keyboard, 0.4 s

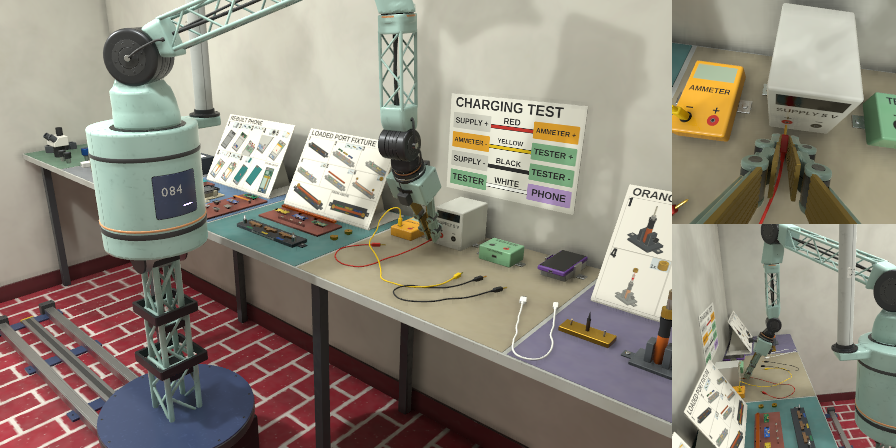R 278 614 1619, 34 87 35, 71 0 -70, 10. Base. Camera 670, 0 34 94, 100 1 0

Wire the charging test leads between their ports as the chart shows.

> d6 w6 x10
